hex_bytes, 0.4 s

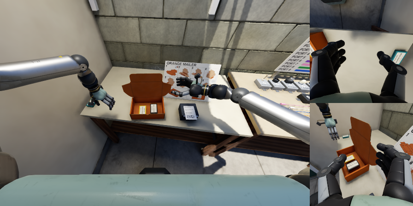R 134 437 471, -87 25 43, 44 -3 90, 75, tips 0 -47 145, 23 45 147, 0 45 147, -23 46 147. L -342 563 428, 1 100 0, -99 1 15, 81, tips 0 50 145, 23 -48 147, 0 -49 147, -23 -49 147. Base. Head 0 52. Camera 1495, 0 79 62, 100 0 0

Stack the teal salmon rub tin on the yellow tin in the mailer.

7DC8408168037FD80C66C8008008008008008008008008008008008007C67FA81C8018078005A78008008008008008008008008008008008009BF7A07A4800800
